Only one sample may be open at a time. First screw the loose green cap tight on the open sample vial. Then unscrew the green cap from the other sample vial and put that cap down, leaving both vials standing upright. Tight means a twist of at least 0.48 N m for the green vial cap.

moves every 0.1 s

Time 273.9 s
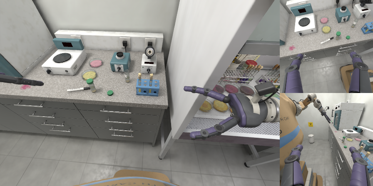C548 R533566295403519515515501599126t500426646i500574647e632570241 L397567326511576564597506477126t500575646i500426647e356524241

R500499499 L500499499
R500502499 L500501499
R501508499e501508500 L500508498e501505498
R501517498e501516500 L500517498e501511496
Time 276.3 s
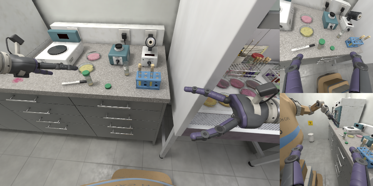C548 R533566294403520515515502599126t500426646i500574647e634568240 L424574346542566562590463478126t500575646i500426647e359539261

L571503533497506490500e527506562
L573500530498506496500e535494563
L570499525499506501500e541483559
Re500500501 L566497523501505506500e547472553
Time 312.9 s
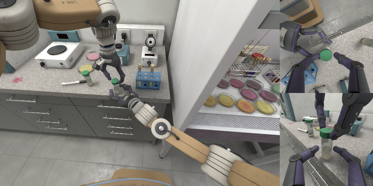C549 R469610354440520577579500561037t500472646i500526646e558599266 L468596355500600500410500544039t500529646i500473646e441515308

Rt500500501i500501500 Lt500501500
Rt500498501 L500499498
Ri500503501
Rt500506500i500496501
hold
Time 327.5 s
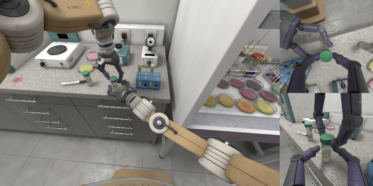C549 R467606357440520577579500561033t500475646i500525647e556596270 L466597358500600500405500530029t500522646i500477646e443517308

hold
hold
Rt500504500i500495500
R501499498
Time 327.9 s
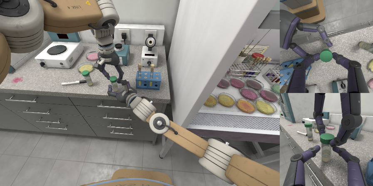C549 R467606357440520577579500561032t500476646i500524647e556596270 L466597358500600500405500530029t500522646i500477646e443517308

Rt500504500i500495500
Rt500504500i500494500
R501498499t500501500i500497499
Rt500505498i500491496
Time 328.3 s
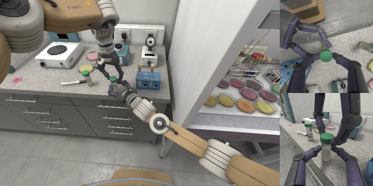C549 R468606356440520577579500561025t500479646i500520647e557596270 L466597358500600500405499530029t500522646i500477646e443517308

Rt500509496i500485494
Rt500511496i500484494
Rt500508497i500488496 Lt500488496i500520493
Rt500502500i500496499 Lt500479492i500532486
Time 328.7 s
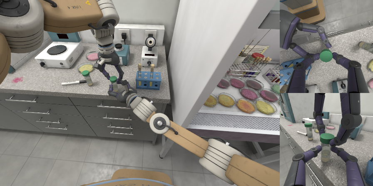C549 R468606357440520577579500561023t500480645i500519646e557596270 L466597358500600500405500531029t500522646i500477646e443517308

Rt500498500i500501500 Lt500475489i500537481
Rt500496500i500503500 Lt500474488i500538480
Ri500503500
hold
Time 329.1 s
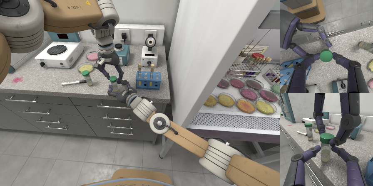C549 R468606357440520577579500561029t500476646i500522646e557596270 L466597358500600500405500530027t500522645i500478646e443517308

Ri500502500
hold
hold
hold
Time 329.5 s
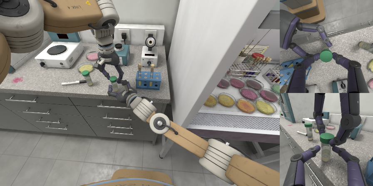C549 R468606357440520577579500561031t500476646i500524647e557596270 L466597358500600500405500530027t500522645i500478646e443517308

R500498500t500504500i500495500
hold
Rt500504500i500495500
Rt500499500i500499500
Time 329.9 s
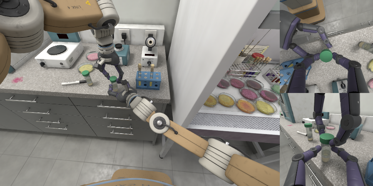C549 R467606357440520577579500561025t500479646i500521647e556596270 L466597358500600500405499530027t500522645i500478646e443517308

Rt500509497i500485495
Rt500519492i500471486
Rt500526488i500463480
Ri500465480
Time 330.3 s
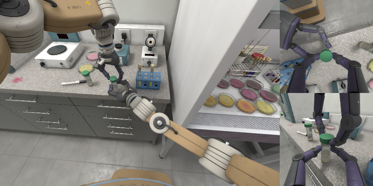C549 R467606357440520577579500561021t500480645i500518646e556596270 L466597358500600500405500531027t500522645i500478646e443517308

Rt500525488i500464480
hold
hold
hold
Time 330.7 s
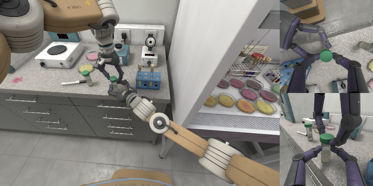C549 R467606357440520577579500561021t500481645i500518646e556596270 L466597358500600500405500531027t500522645i500478646e443517308

L500499497500502500500
L500500497500515500500
L500501498500530500500
L500502498500537500500
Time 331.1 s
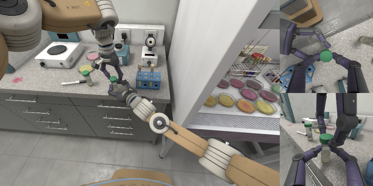C549 R468606357440520578579500561021t500480645i500517645e556596270 L466597358500600500414500550027t500521645i500478646e442516307

Rt500526488i500466482 L500503498501535500500e501502501
R500498498i500468484 L500503498501524500500
Ri500470486
hold
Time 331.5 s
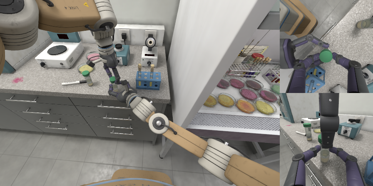C549 R468606358441520578580500560021t500477647i500515643e556596270 L466598358500600501434500576027t500521645i500477646e441515308

Rt500529486i500472488 L501502498
L501502498500502501500
R500498498 L501502498500507500500
L501502498500512500500
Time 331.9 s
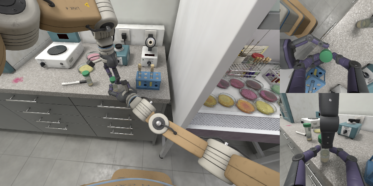C549 R468606358441520578580500560021t500477647i500515643e556596270 L466598358500600501437500577027t500521645i500477646e442515308

L500502498500510500500
hold
hold
Rt500528486i500475491 L501501498500489500500t500477490i500536482
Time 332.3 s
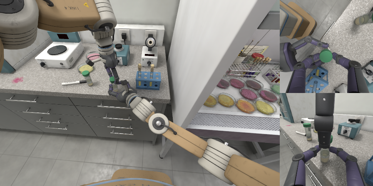C549 R468606358441520578580500560021t500477647i500515643e556596270 L466598358500600501442500582027t500521645i500477646e441515308

R499498497t500525489i500480495 L501500498500477500500t500483494i500527489
Rt500520491i500487498 L501500498500471500500t500494498i500510497
Rt500513495i500491498 L501499498500473500500t500499500i500501500
Rt500503499i500494498 L501499497500482500500t500499500i500501500
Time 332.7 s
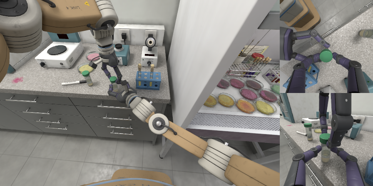C549 R467606357441520578579500561022t500480645i500519646e556596269 L466598358500600500416500555030t500523645i500476646e442517308

Rt500496501i500497498 Li500501500
Rt500494501i500499498
Rt500493500i500502498
Rt500491500i500510500 Lt500497499i500502500
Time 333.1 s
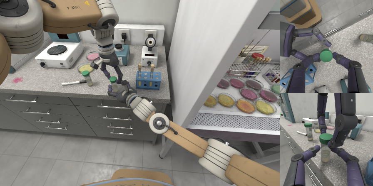C549 R467606357440520577579500561030t500474646i500520645e556596270 L466597358500600500413500550031t500523646i500476646e442517308

Ri500513501 Li500503500
Rt500497500i500511502
Ri500505502 Lt500497499i500504499
Ri500501501 Li500505499
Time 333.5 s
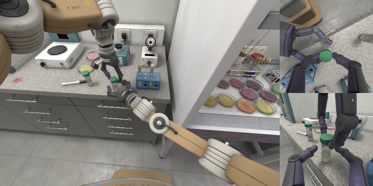C549 R467606357440520577579500561048t500468646i500532646e556596270 L467597358500600500413500550031t500523645i500475647e442517308

Lt500504499i500498499
Lt500508499i500495499
Lt500509500i500493499
Lt500506501i500495500
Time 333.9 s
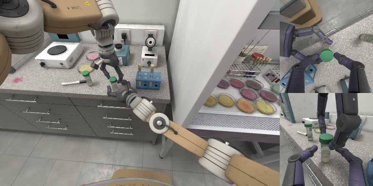C549 R467606357440520577579500561048t500468646i500532647e556596270 L467598358500600500413500550042t500530645i500472646e442517308

Li500497501
hold
hold
R504497494 L500493498
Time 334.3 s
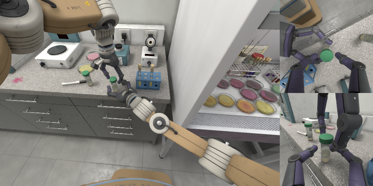C549 R467606357440520577579500561048t500468646i500532647e556596270 L467598358500600500413500550047t500533646i500468647e442517308

R508495489 L499486497500501500500
R513494483 L499480495502506500500
R516494479 L498478493504514500500
R515494480 L497483492509528500500
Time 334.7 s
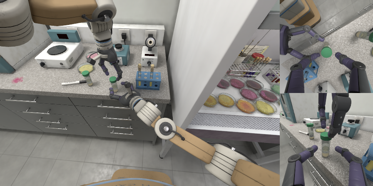C549 R472604351440520577579500561047t500468646i500532647e562599266 L466591357501600503419499558047t500533646i500468647e439512307

R510495486500500500500 L498491492512540500500
R505497493 L498495492514546501500
R502498497 L498496493515547503500
L498497492516546506500
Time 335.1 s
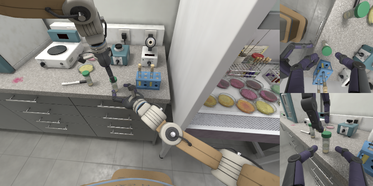C549 R475603347440520577579500561047t500468646i500532647e566601264 L465588355506598521468482593047t500532646i500468647e423504304

L498498491517546508500
L498497491517545510500
L498497491518544512500
L499498491519542514500e483499494
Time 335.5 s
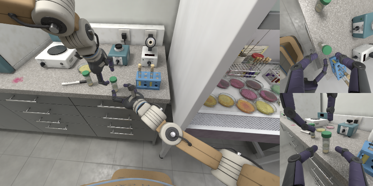C549 R475603347440520577579500561047t500468646i500532647e566601264 L465588353513591539534459585047t500532646i500468647e413500300

L498498491520541517500e484502496
L498498492520540519500e488501496
L498498492521540521500e487504498
L498498492522539523500e486508500
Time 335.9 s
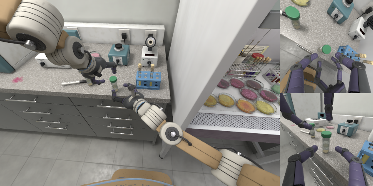C549 R475603347440520577579500561047t500468646i500532647e566601264 L463587350518581556583457535047t500532646i500469647e406500298

L499498492522536523500
L499499492522533525500e492512504
L499499492520528523500e492514505
L500499494516522519500
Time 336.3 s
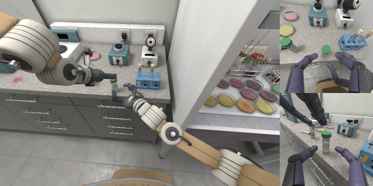C548 R475603347440520577579500561047t500468646i500532647e566601264 L463586348523568569597486480047t500532646i500468647e403505299

L500498496510513512500
L501498497505506506500
hold
hold
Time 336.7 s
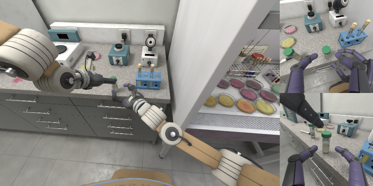C548 R475603347440520577579500561047t500468646i500532647e566601264 L463586347525564573595500468047t500532646i500468647e402506300

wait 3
L501498499
hold
L502498499
L502499499
hold
L501499499i500501500
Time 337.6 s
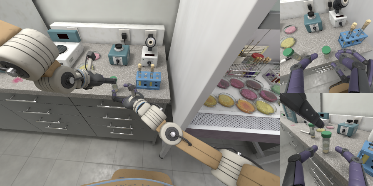C548 R475603347440520577579500561047t500468646i500532647e566601264 L463586347525564572595499468047t500532646i500468647e403506300

L502502502t500496500i500506499
L503507506t500500501i500501500
L504513511t500496500i500506499
L506516515501501501500t500501500i500498500
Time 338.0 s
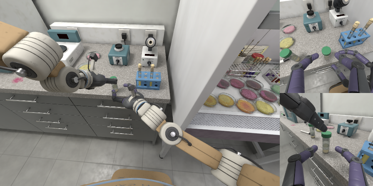C548 R475603347440520577579500561047t500468646i500532647e566601264 L464590350525565572595500468042t500531646i500472646e403510302

L506515514
L505513511
L504510508
L503508506e499514504
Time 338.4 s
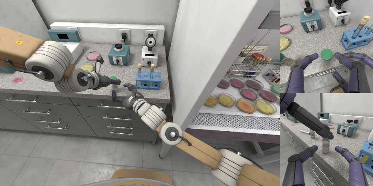C549 R475603347440520577579500561047t500468646i500532647e566601264 L465596356524564573595501468045t500531646i500470646e403516305

L503504503e497511502
hold
hold
L501498498t500495500i500504500
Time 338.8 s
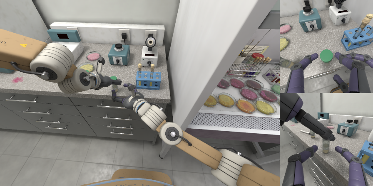C549 R475603347440520577579500561047t500468646i500532647e566601264 L466598357525564573595501467045t500531646i500470646e403519305

hold
Lt500495500i500504500
Lt500495500i500504500
Lt500495500i500504500
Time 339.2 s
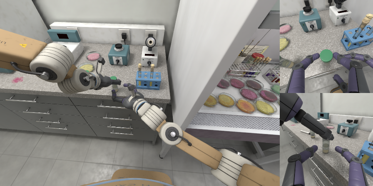C549 R475603347440520577579500561047t500468646i500532647e566601264 L466598357525564573595501467034t500525646i500474646e403519305

Lt500495500i500504500
Lt500498499
Lt500495498i500509498
Lt500492497i500514496
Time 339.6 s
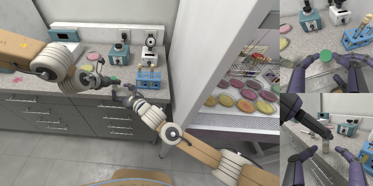C549 R475603347440520577579500561047t500468646i500532647e566601264 L466598357525564573595501467031t500523646i500475647e403519305

Lt500491497i500514495
Lt500490497i500515495
Li500514496
hold
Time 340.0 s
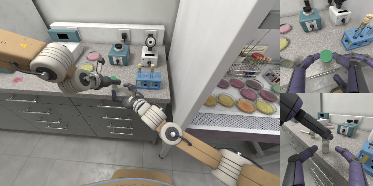C549 R475603347440520577579500561047t500468646i500532647e566601264 L466598357525564573595501467029t500523646i500477646e403519305

hold
L501492499
L502486500
L505481509
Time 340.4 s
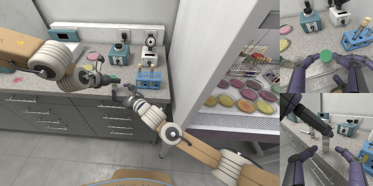C549 R475603347440520577579500561047t500468646i500532647e566601264 L466595357525564573595501467029t500523646i500477646e403517304

L510481520
L515487534500499500500
L519495543
L521499547
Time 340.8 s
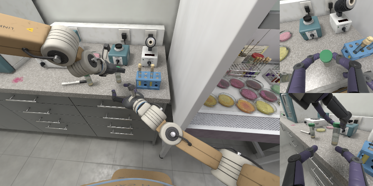C548 R475603347440520577579500561047t500468646i500532647e566601264 L472591371524564573595500468029t500523646i500477646e408516307

L520500545500499500500
L517500538
L514502529
L508507516
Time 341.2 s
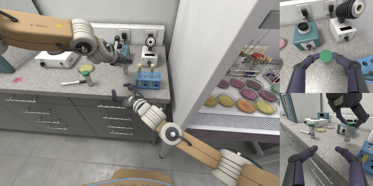C549 R475603347440520577579500561047t500468646i500532647e565601264 L478592387523565572595500469029t500523646i500477646e419521310

L503511507
L500512501
L500510499
hold
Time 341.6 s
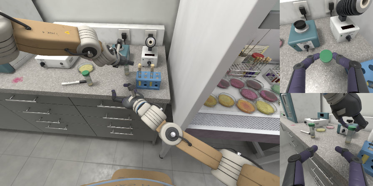C549 R475603347440520577579500561047t500468646i500532647e566601264 L479597390523565573595500469029t500523646i500477646e421525311

L501501498t500493498i500511497
Lt500498499i500504499
Lt500501500i500499500
L500498499t500503500i500497500
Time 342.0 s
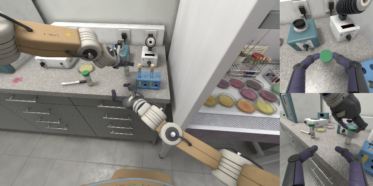C549 R475603347440520577579500561047t500468646i500532647e565601264 L479597389523564573595500469032t500524646i500476646e421526311

Lt500505500i500495500
Lt500508500i500493500
Lt500506500i500495500
Lt500503500
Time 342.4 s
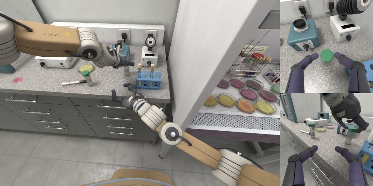C549 R475603347440520577579500561047t500468646i500532647e565601264 L479597390523564573595500469045t500532646i500469646e421526311

hold
hold
L500492496
L498485493e498489498
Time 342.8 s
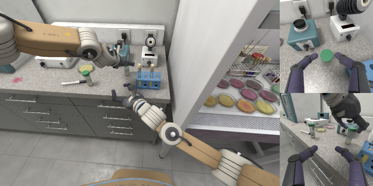C549 R475603347440520577579500561047t500468646i500532647e565601264 L479597389523564573595500469047t500532646i500469646e421525311

L491478488500499500500
L482476482500497500500
L468482475500494500500
L456490471500492500500
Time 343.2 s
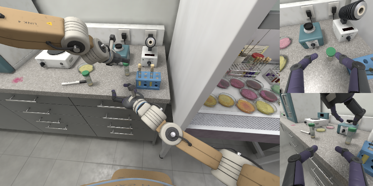C549 R475603347440520577579500561047t500468646i500532647e565601264 L471588383521564574596500473047t500532646i500469646e412517308

L449495468499491500500
L447497467499490500500
L448497468500490501500
L448496468500490501500e468494480
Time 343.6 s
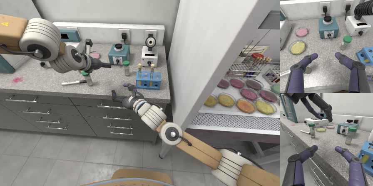C549 R475603347440520577579500561047t500468646i500532647e566601264 L449587370511564576599500486047t500532646i500469646e396514301

L453497470499491501500e469499480
L459497474500492500500e470506481
L470498481500493500500e478507486
L481498488
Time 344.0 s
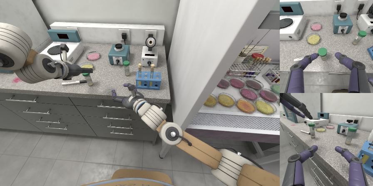C548 R475603347440520577579500561047t500468646i500532647e566601264 L432586360503564577600499497047t500532646i500469646e384515292

L492498494500498501500
hold
hold
hold
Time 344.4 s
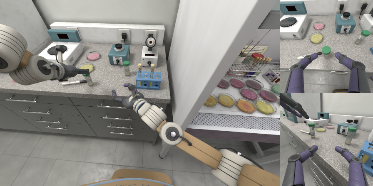C549 R475603347440520577579500561047t500468646i500532647e566601264 L430586358501564577600500498047t500532646i500469646e382515291

L500502502i500501500
L499507506500499500500t500496499i500506499
L499513511t500500501i500500501
L500516515499499500500t500496500i500505500
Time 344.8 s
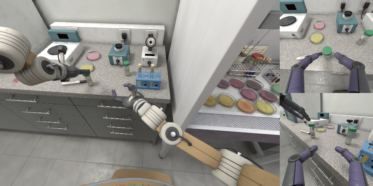C548 R475603347440520577579500561047t500468646i500532647e566601264 L429590361500564577600500499042t500530646i500471646e382518293

L501516515t500501501i500498501
L501513512t500501500
L501510508
L501507506
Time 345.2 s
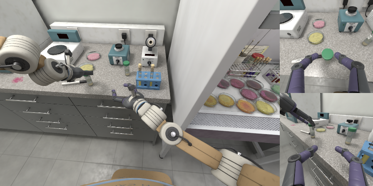C549 R475603347440520577579500561047t500468646i500532647e566601264 L429596367500565576600500500044t500531646i500470647e384522295

L501504503
hold
hold
Lt500495500i500506500
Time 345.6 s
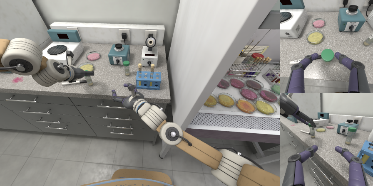C549 R475603347440520577579500561047t500468646i500532647e566601264 L429598368500565576600500500044t500531646i500470647e384524295

hold
Lt500495500i500506500
Lt500495500i500506500
Lt500495500i500506500
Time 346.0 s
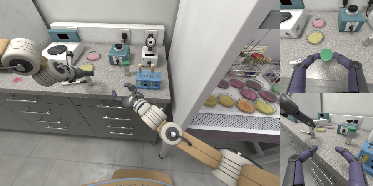C549 R475603347440520577579500561047t500468646i500532647e566601264 L429598368500565576600500500032t500525646i500476647e384524295

Lt500499500i500503499
Lt500496498i500508497
Lt500492497i500514495
Lt500489497i500515495
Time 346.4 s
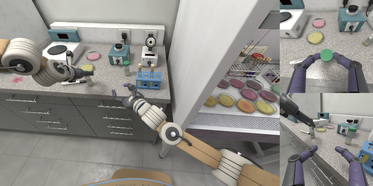C549 R475603347440520577579500561047t500468646i500532647e566601264 L429598368500565576600500500030t500525646i500478647e384524295

Lt500490497
Lt500490497i500515495
hold
hold
